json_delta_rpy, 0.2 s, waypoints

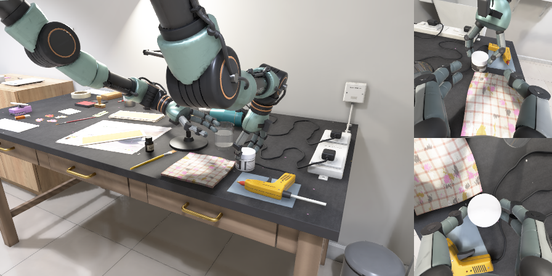R 562 -214 55, 13 28 -95, 96 -27 5, 55, tips 0 -35 145, 12 37 148, -12 37 146. L 548 -96 110, 7 -92 -38, -99 -11 8, 76, tips 0 47 145, 12 -46 146, -12 -46 146. Camera -186 -492 406, 82 45 -36, 48 -88 0

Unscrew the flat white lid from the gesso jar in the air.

{"right": {"position": {"x": 0.1, "y": -0.1, "z": -0.5}, "rotation": {"roll": 0.0, "pitch": -0.2, "yaw": 0.0}, "grip": 0.54, "thumb": {"thumb_x": 0.0, "thumb_y": -10.0, "thumb_z": 0.0}, "index": {"index_x": 0.0, "index_y": 8.0, "index_z": -1.0}, "middle": {"middle_x": 0.0, "middle_y": 9.0, "middle_z": 0.0}}, "left": {"position": {"x": 0.3, "y": 0.4, "z": -0.2}, "rotation": {"roll": 0.0, "pitch": 0.0, "yaw": -0.1}, "grip": 0.61, "thumb": {"thumb_x": 0.0, "thumb_y": 1.0, "thumb_z": 0.3}, "index": {"index_x": 0.0, "index_y": -0.1, "index_z": -0.1}, "middle": {"middle_x": 0.0, "middle_y": 0.3, "middle_z": 0.9}}}
